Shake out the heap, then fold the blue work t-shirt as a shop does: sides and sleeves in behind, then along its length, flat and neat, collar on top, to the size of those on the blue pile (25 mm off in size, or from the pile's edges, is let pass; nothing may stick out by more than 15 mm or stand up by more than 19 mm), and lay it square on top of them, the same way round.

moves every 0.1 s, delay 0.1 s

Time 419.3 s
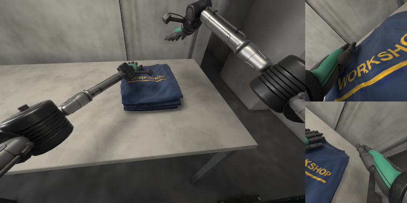C545 R530563401499600506484494598030t555604574i526644596m504653602r483645597l460623585e573539302 L476605403497593536506536407030t556396574i527357597m504346602r483354597l461377585e440559286 E494536

L500504501
L499505501
L500505500501500499500
L500505500
L499505500
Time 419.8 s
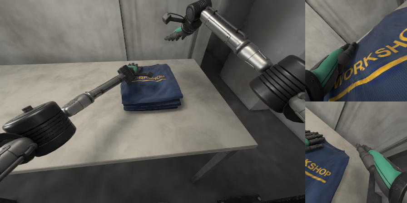C545 R530563401499600506484494598030t555604574i526644596m504653602r483645597l460623585e573539302 L476607403498593537506537407030t556396574i527357597m504346602r483354597l461377585e442560286 E494536

L500505501
L500505500
L501505500
L499506500
L500506501
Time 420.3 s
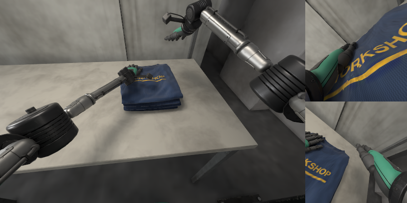C545 R530563401499600506484494598030t555604574i526644596m504653602r483645597l460623585e573539302 L476610404498593537506537407030t556396574i527357597m504346602r483354597l461377585e443561286 E494536

L500505500r499499498
L500503500500500500500l499500500
hold
Lm500501501
Lr500499497l500501501
Lt499500501r500499496
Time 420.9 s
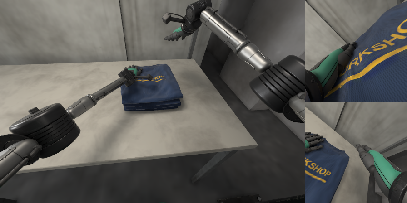C545 R530563401499600506484494598030t555604574i526644596m504653602r483645597l460623585e573539302 L476611404498593538506538408030t556396574i527357597m504346601r482355598l460376585e444561286 E494536

L499496500
L499490500r500498495l500501500
L499485500r500501500
L500483500r500502503
L500482500t501500500r500503506l500499500
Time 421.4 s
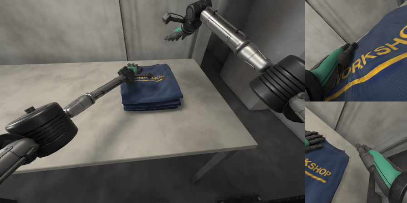C546 R530563401499600506484494598030t555604574i526644596m504653602r483645597l460623585e573539301 L476608404498593537506537407029t555396575i527357597m504347602r482353593l460378585e442560286 E494536

L500482500r500502504
L500483500r500500501
L500483500
L499479497497500500500e492489503
L497476494495500500500l500500499
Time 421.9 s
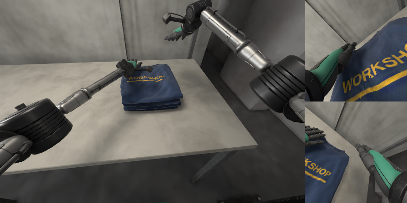C545 R530563401499600506484494598030t555604574i526644596m504653602r483645597l460623585e573539302 L476599404498593537506537407030t556396575i527357597m504347602r482355598l460377585e439558287 E494536

L497473493494500500500
L497474492494500500500l500500499
L496472493494500500500
L495474493493500500500
L497473493493500499500
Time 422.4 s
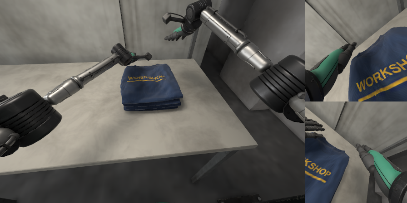C545 R530563401499600506484494598030t555604574i526644596m504653602r483645597l460623585e573539302 L474587400498596528506528404029t556396575i527357597m504347602r482355597l460377585e435552288 E494536

L497474493493500499500l500500501
L496474494494500500500
L495475496494500500500
L496476496493500500500
L496476497493500500500
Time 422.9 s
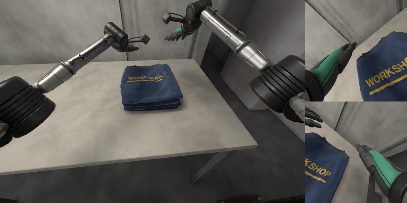C545 R530563401499600506484494598030t555604574i526644596m504653602r483645597l460623585e574539302 L472575397499598517506517402029t556396575i527357597m504347602r482355597l460377585e435545289 E494536

L496477496493500500500
L495478497494500500500
L497485497496500500500
hold
hold
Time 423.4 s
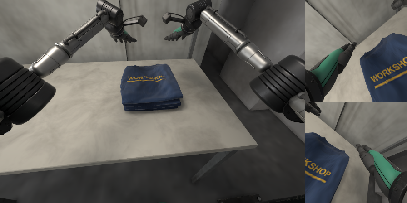C545 R530563401499600506484494598030t555604574i526644596m504653602r483645597l460623585e573539302 L470564395499600507506507400029t556396575i527357597m504347602r482355597l460377585e439537291 E494536

hold
R501499496500502506500 L499499497502498494500
R501499493501504512500 L498499493503496488500e474512495
R502499491501505516500 L495499490504495484500e466516492
R501497490501505517500 L496498490504495484500
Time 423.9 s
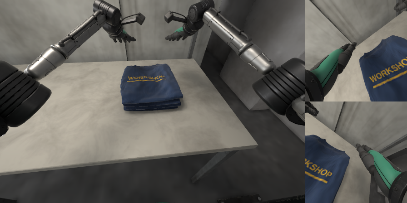C546 R531563400491599507487492599030t555604574i526644596m504653602r483645597l460623585e577541300 L470564394507599509509508401029t556396575i527357597m504347602r482355597l460377585e434539290 E494536

R502498490501505517500 L497498490504495484500
R501499491501505516500 L498498490504495484500
R502500491501506516500 L497499490504495484500
R501499491501505516500 L497499490504495484500
R501500490500505517500 L497499489504495484500
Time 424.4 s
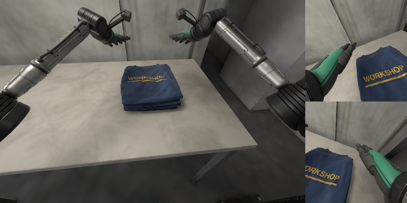C545 R530562396465593511499488599030t555604574i526644596m504653602r483645597l460623585e587548296 L470563389532593518521512403029t556396575i527357597m504347602r482355597l460377586e420549284 E494536

R501499490500505516500 L497498490504495484500
R501500490501505516500 L497499490504495485500
R501499491501505516500 L498499490504495485500
R501500491501505517500 L498500490504495484500
R501500491501505516500 L498500490504495484500
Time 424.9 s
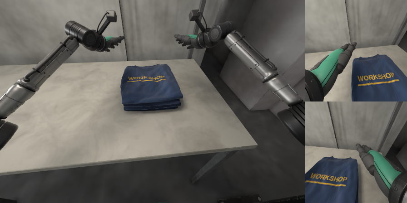C545 R530562391441580516511488599030t555604574i526644596m504653602r483645597l460623585e595556289 L469562385553580529532512406029t556396575i527357597m504347602r482355597l460377586e412558277 E494536

R500501490501505516500e514511485 L498500490504495484500
R500500491501505516500 L499499490504495484500e489516484
R501500490501505516500 L498500490504495484500
R500500490501505516500 L498500490504495485500
R500500490501505517500 L499500490504495484500
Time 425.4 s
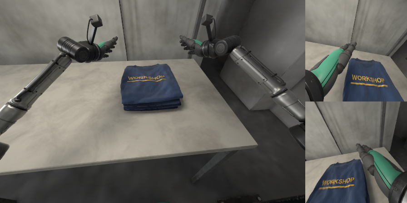C546 R529561387424560523523491597030t555604574i526644596m504653602r483645597l460623585e602562281 L469561380570560540544509410029t556396575i527357597m504347602r482355597l460377586e407567269 E494536

R500501491501505517500 L499500490504495484500
R500501491501505516500 L499501490504495484500
R499502491501505516500 L499502490504495485500
R498510491501505516500 L501510491504495485500
R498519490501505515500 L503518491504495485500
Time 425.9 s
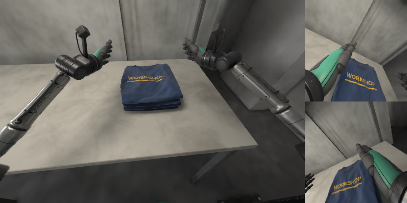C546 R529560383412536532533498594030t555604574i526644596m504653602r483645597l460623585e605569274 L468561376579536550553502415029t556396575i527357597m504347602r482355597l460377586e406577261 E494536

R498525490500504515500 L505525491504495485500
R498525490501504515500 L505525491504495486500
R497525491501505515500 L505525491504496486500
R497524491501505514500 L504524492504496487500e523524477
R498520494500503509500 L503520495503497491500e517516483
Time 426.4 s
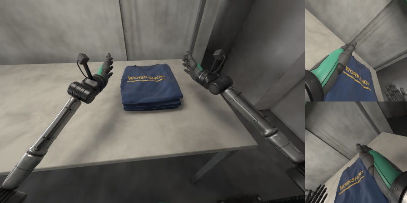C546 R528571378409512539540506591030t555604574i526644596m504653602r483645597l460623585e601582264 L470571372580513558559494420029t556396575i527357597m504347602r482355597l460377586e415592249 E494536

R499515497 L502516497
R499512500 L502512500
R498513500 L502512500
R498513500500500500500 L502512500
R498512499 L501512500
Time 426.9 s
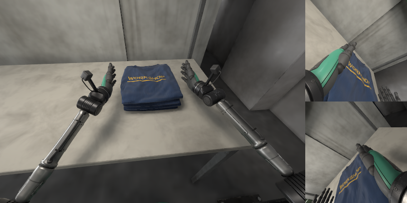C545 R527579377409505542542509590030t555604574i526644596m504653602r483645597l460623585e597588259 L471579371580505560561491421029t556396575i527357597m504347602r482355597l460377586e420597244 E494536

R499507499 L501507500
hold
hold
hold
R497499500500501500500 L501500501500499500500
R495499499500502500500 L503500503500498500500
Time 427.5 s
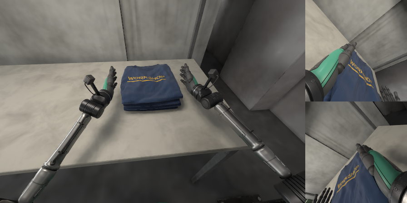C545 R527582377409505542542509590030t555604574i526644596m504653602r483645597l460623585e596589259 L472582371580505560561491421029t556396575i527357597m504347602r482355597l460377586e422597244 E494536

R493500499500502500500 L505500505500497500500
R494499499500502500500 L506499505500497500500
R493500499500502500500 L506499504499497500500
R493499498500503500500 L505499504499497500500
R493499499500503500500 L505499504500497500500
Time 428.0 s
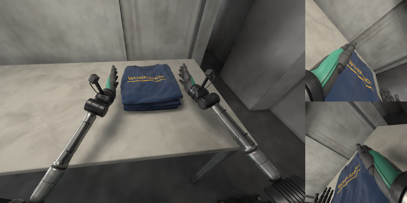C545 R524582377411505544545509589030t555604574i526644596m504653602r483645597l460623585e590593257 L474582373577505564564491424029t556396575i527357597m504347602r482355597l460377586e428599245 E494536

R494499499500503500500 L505500504
R496500499 L505500503500499500500
R496500499 L504499502
R497499500 L503499500
R497499500 L503499500
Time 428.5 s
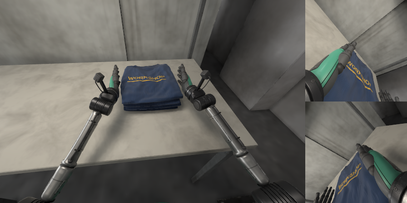C545 R522582376412505548548509587030t555604574i526644596m504653602r483645597l460623585e584597256 L476582375575505566566491425029t556396575i527357597m504347602r482355597l460377586e433600246 E494536

R497500499 L504500500
R497500499 L504500500
R497499499 L503500500
R497499500 L503499500
R497499500 L503499500
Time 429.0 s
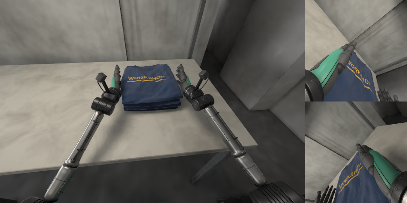C545 R520582376412505548548509587030t555604574i526644596m504653602r483645597l460623585e583598256 L478582375575505566566491425029t556396575i527357597m504347602r482355597l460377586e435600246 E494536

R497500500 L504500500
R497500499 L503500500
L503500500
R498499499
R499499500
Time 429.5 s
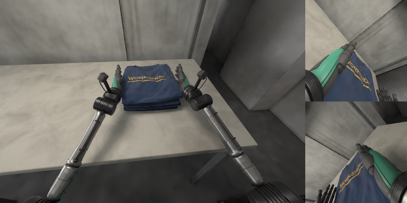C545 R519582376412505548548509587030t555604574i526644596m504653602r483645597l460623585e581598256 L479582375575505566566491425029t556396575i527357597m504347602r482355597l460377586e436601246 E494536

Re504498502
hold
hold
hold
R499499499 L501499500
R498499499 L502498501
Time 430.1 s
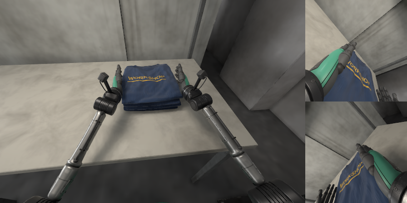C545 R518582376412505548548509587030t555604574i526644596m504653602r483645597l460623585e582598256 L480582375575505566566491425029t556396575i527357597m504347602r482355597l460377585e436601246 E494536

R497498500
R497498500 L502498500
R497498500 L502498500
R497499499 L502498500
R498498499 L502498500500501500500
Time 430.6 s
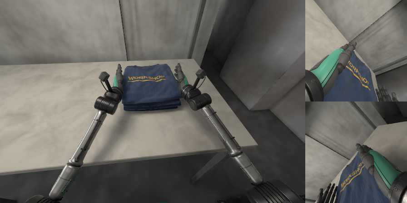C545 R517581376412505548548509587030t555604574i526644596m504653602r483645597l460623585e581598256 L481581375575505566566491425029t556396575i527357597m504347602r482355597l460377585e437600247 E494536

R498498499 L502498500
R498498499 L502498501
R497499500 L502499501
R498499500 L502499500
hold
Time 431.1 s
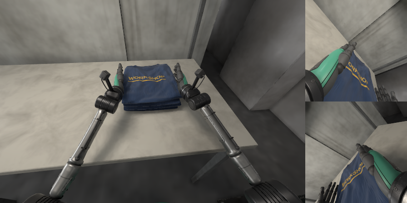C545 R516580376412505548548509587030t555604574i526644596m504653602r483645597l460623585e580599256 L482580376576505565565491425029t556396575i527357597m504347602r482355597l460377585e437600247 E494536

hold
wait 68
R502499500 L497500500
R505499500 L495500499
R506499500 L494499499
R506500500500500501500 L494499499500501500500
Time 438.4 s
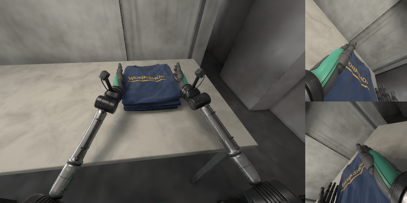C545 R517580376412505548548509587030t555604574i526644596m504653602r483645597l460623585e580598256 L481580375576505565565491425029t556396575i527357597m504347602r482355597l460377585e436600247 E494536

R505499500 L494499499
R506499500 L493499499
R508497500 L492498498
R511496500 L490496497
R512495499 L489495497e486497498
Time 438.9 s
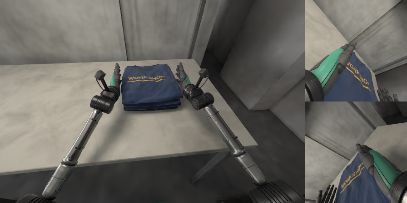C545 R520580376412504548548510587030t555604574i526644596m504653602r483645597l460623585e583597256 L478580375576505565565491424029t556396575i527357597m504347602r482355597l460377585e433600247 E494536

R512495499 L489495497e485497498
R512495499 L489495497
R511495499 L489495497
R507497499
L497498499
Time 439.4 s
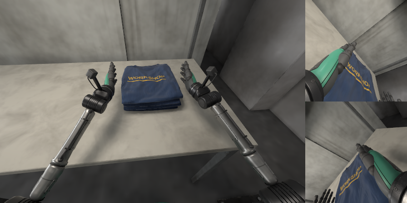C545 R526578376412504548548510587030t555604574i526644596m504653602r483645597l460623585e589595256 L472578373576505565565491424029t556396575i527357597m504347602r482355597l460377585e427598246 E494536

R500500500 L500500499
hold
hold
R497502501 L504501501
R494504501500499500500 L507504503501501500500
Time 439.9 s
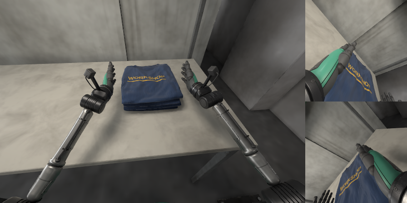C545 R526577376412504548548510587030t555604574i526644596m504653602r483645597l460623585e589595256 L471578373576505565565491424029t556396575i527357597m504347602r482355597l460377585e426598246 E494536

R491506502 L509506504
R492506502501499499500 L508506504
R491506502 L509505504
R492505501500499500500 L508505504
R493503501 L507503502500501500500
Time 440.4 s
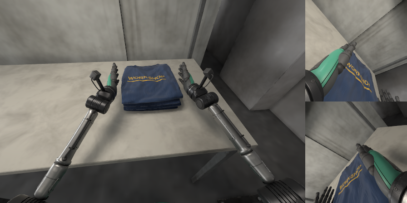C545 R523580376412505547547508588030t555604574i526644596m504653602r483645597l460623585e587595257 L475580375577505564564491424029t556396575i527357597m504347602r482355597l460377585e429599247 E494536

R495501500 L505501501
R495500499 L504500500
R495499499 L504500500
R496499499 L504500500
R496499500 L504499500
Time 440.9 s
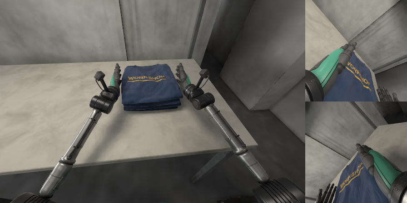C545 R520581377411504546546509588030t555604574i526644596m504653602r483645597l460623585e585596257 L478581376577505563563491423029t556396575i527357597m504347602r482355597l460377585e431599248 E494536

R496500499 L504499500
R495500499 L504499500
R495500499 L504500501
R495499500 L504500501
R496499500 L505499500
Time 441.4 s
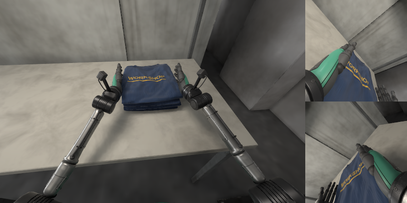C545 R517581376411505546546509588030t555604574i526644596m504653602r483645597l460623585e582597257 L480581376577505563563491423029t556396575i527357597m504347602r482355597l460377585e433599248 E494536

R495500499 L505499500
R495500499 L504499500
R495500499 L504500500
R496499499 L504500500
R496500499 L504500501
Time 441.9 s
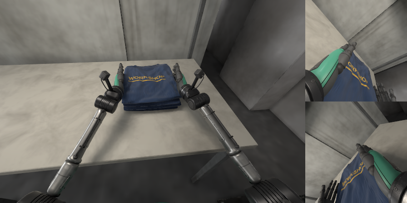C545 R515581376411505546546509588030t555604574i526644596m504653602r483645597l460623585e580598257 L482581376577505563563491423029t556396575i527357597m504347602r482355597l460377585e435599248 E494536

R495500500 L504500501l500500499
R495500500 L504500500
hold
L501500500l499500500
hold
